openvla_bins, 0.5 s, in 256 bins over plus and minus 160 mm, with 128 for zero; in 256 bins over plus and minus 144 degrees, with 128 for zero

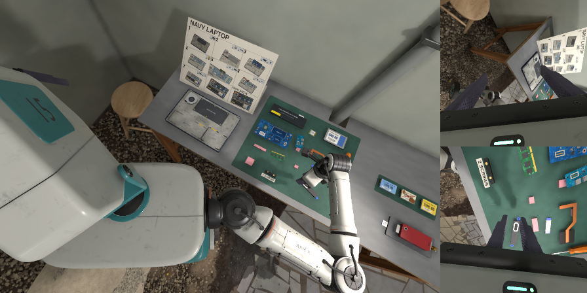R 350 136 895, -4 32 95, 77 -60 23, 30. L -581 -176 762, 58 -3 82, 60 -66 -45, 128. Base. Camera 940, 3 -32 -95

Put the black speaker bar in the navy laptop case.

161 156 129 128 128 127 61 128 128 128 128 128 128 255 128 128 128
